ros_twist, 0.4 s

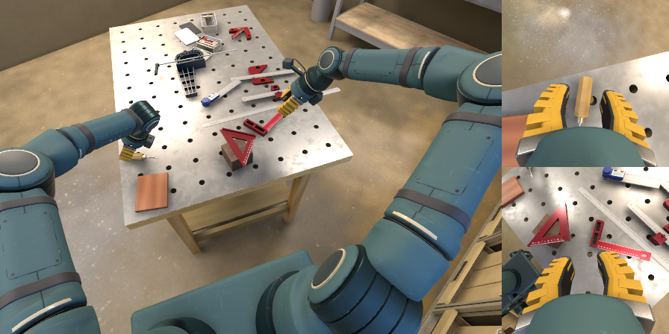R 599 -320 186, 32 47 -82, 82 -57 -1, 36. L 697 196 58, 22 52 -82, 92 -39 0, 46. Camera 76 -23 731, 52 -18 -84, -33 -94 0

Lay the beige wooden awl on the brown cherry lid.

right_twist: {linear: {x: 0.000, y: 0.000, z: 0.000}, angular: {x: 0.00, y: 0.00, z: 0.00}}
right_gripper: {position: 0.035}
left_twist: {linear: {x: -0.001, y: -0.002, z: -0.020}, angular: {x: 0.00, y: 0.00, z: 0.00}}
left_gripper: {position: 0.045}
